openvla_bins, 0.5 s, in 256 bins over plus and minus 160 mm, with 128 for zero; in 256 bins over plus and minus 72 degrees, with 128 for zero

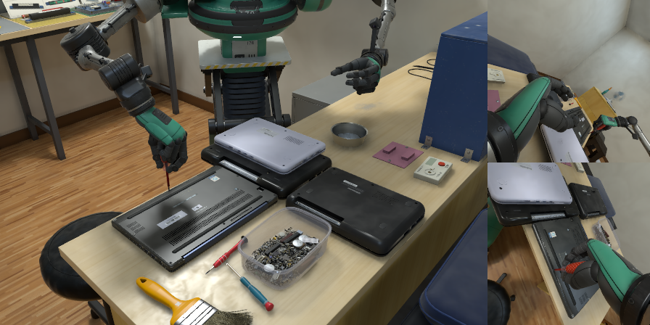R -170 4 966, -15 86 49, 98 21 -6, 10, tips 15 33 124, 23 59 126, 6 56 125, -10 43 56, -22 42 51. L 248 -215 1085, -89 27 -38, -46 -42 78, 42, tips 15 -18 124, 23 -75 126, 6 -75 125, -10 -40 66, -21 -39 60. Base. Camera 584, -2 -86 -51

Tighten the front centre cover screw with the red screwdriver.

126 128 128 129 187 163 2 128 128 128 128 128 128 128 128 128 128 128 128 128 128 128 128 128 128 128 128 128 112 128 128 128 128 128 128 128 128 128 128 128 128 128 128 128 128 128 128
